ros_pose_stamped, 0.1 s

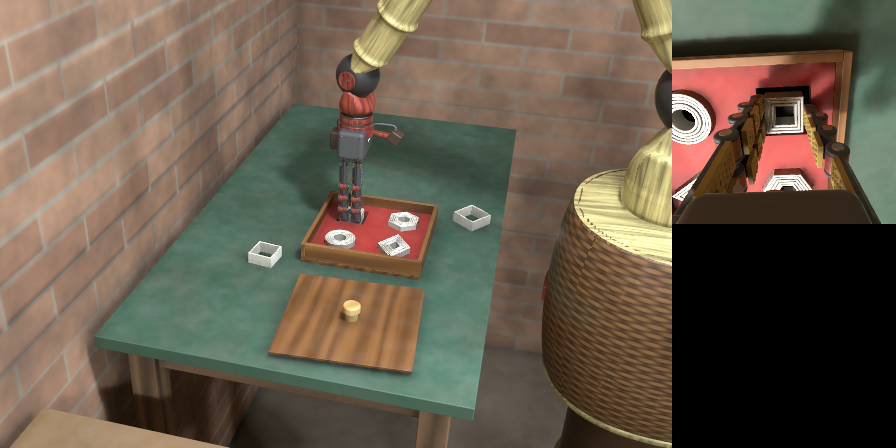R 609 -123 843, 0 0 -100, 11 -99 0, 40. Base. Camera 154 1202 1601, 30 -81 -50, -93 -36 2
pose: {position: {x: 0.6086, y: -0.1228, z: 0.8433}, orientation: {x: 0.998, y: 0.057, z: 0.000, w: 0.001}}
gripper: {position: 0.0403}
base: {forward: 0.0000, left: 0.0000, turn_left: 0.000}

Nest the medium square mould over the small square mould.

pose: {position: {x: 0.6085, y: -0.1230, z: 0.8435}, orientation: {x: 0.998, y: 0.057, z: 0.001, w: 0.001}}
gripper: {position: 0.0542}
base: {forward: 0.0002, left: 0.0000, turn_left: 0.000}
